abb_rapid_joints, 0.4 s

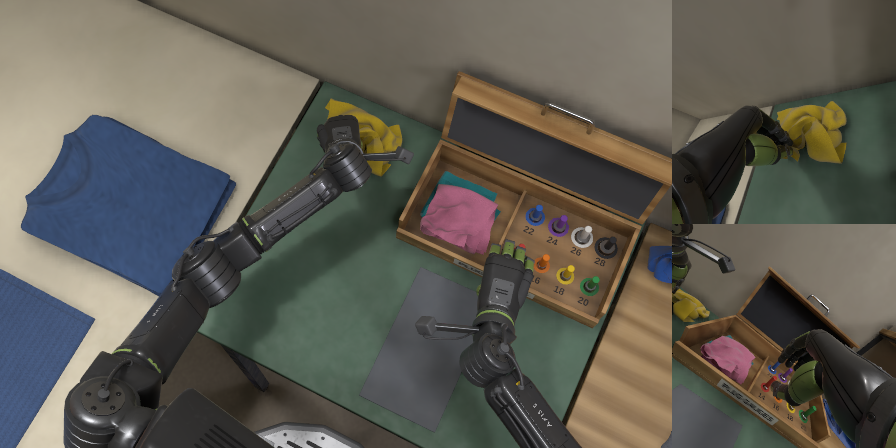R joints 55 53 -68 118 11 -56 68, 556 -168 1003, 47 9 -88, 87 16 48, 31, tips 15 24 124, 21 70 125, 4 70 125, -13 70 122, -27 73 110. L joints 57 8 -43 53 1 -77 64, 688 179 900, 6 6 -100, -82 -56 -9, 0, tips 15 -43 125, 21 -55 126, 5 -44 124, -12 -47 122, -28 -49 110. Torso joints 473. Base. Camera 84 -174 2371, 29 19 -94, 45 -89 -4
T_ROB_R: MoveAbsJ [54.9,52.9,-68.2,118.0,11.1,-56.1,67.8], vmax, fine, tool0;
T_ROB_R: g_MoveTo 30.9;
T_ROB_R: Set_thumb [15.1,24.0,124.0];
T_ROB_R: Set_index [21.1,69.6,125.3];
T_ROB_R: Set_middle [4.3,70.4,125.0];
T_ROB_R: Set_ring [-12.7,70.1,121.8];
T_ROB_R: Set_little [-27.4,72.7,109.5];
T_ROB_L: MoveAbsJ [56.8,7.5,-43.4,52.7,1.4,-77.2,63.8], vmax, fine, tool0;
T_ROB_L: g_MoveTo 0.0;
T_ROB_L: Set_thumb [15.0,-43.5,125.0];
T_ROB_L: Set_index [21.2,-55.3,126.2];
T_ROB_L: Set_middle [5.3,-44.1,124.0];
T_ROB_L: Set_ring [-12.4,-46.9,121.6];
T_ROB_L: Set_little [-27.8,-48.7,109.7];
Set_torso [472.5];
Set_base [0.0,0.0,0.0];

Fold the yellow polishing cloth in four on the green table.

T_ROB_R: g_MoveTo 31.1;
T_ROB_R: Set_thumb [15.2,23.8,124.0];
T_ROB_R: Set_middle [4.4,70.4,125.0];
T_ROB_R: Set_ring [-12.7,70.2,121.8];
T_ROB_R: Set_little [-27.4,72.8,109.5];
T_ROB_L: MoveAbsJ [56.1,8.9,-43.6,57.4,0.6,-79.5,63.6], vmax, fine, tool0;
T_ROB_L: g_MoveTo 0.2;
T_ROB_L: Set_thumb [20.2,-81.6,104.1];
T_ROB_L: Set_index [19.5,-32.8,115.8];
T_ROB_L: Set_middle [4.9,-36.5,119.2];
T_ROB_L: Set_ring [-12.4,-47.2,121.7];
